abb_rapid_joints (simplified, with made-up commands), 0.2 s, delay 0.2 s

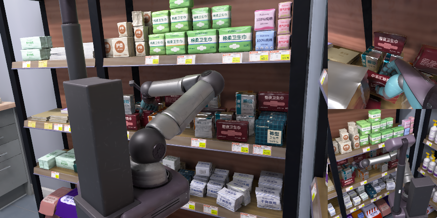R joints -1 65 84 96 -110 46 102, 432 514 965, -12 53 -84, 92 38 11, 30, tips 15 23 124, 21 68 125, 4 69 125, -13 66 122, -28 67 109. Torso joints 606. Base. Camera -391 -607 1330, 64 73 -25, 74 -67 -7
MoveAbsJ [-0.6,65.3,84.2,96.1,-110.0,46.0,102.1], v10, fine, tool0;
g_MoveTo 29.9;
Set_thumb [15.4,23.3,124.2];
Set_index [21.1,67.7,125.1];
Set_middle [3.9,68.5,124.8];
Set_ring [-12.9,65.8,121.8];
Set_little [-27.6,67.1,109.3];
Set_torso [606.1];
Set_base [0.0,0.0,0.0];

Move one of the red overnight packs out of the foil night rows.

MoveAbsJ [-0.4,64.2,85.1,95.5,-107.8,46.4,100.7], v50, fine, tool0;
g_MoveTo 9.3;
Set_thumb [16.0,35.3,121.8];
Set_index [21.2,61.7,123.8];
Set_middle [3.9,65.9,124.4];
Set_ring [-12.9,62.5,121.8];
Set_little [-27.5,65.1,109.3];
Set_base [0.0,-0.1,0.0];
